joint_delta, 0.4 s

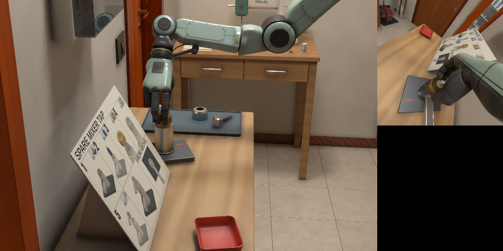R joints -23 38 60 37 -93 -79, 604 354 137, 0 0 -100, -27 96 0, 48, tips 19 22 149, 31 90 150, 8 89 150, -13 51 67. Torso joints 785. Base. Camera -116 1730 790, 38 -83 -41, -91 -42 0

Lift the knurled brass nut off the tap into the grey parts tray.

R481387696403614831502t500498500i500502500m500501500r500498506 B500500500
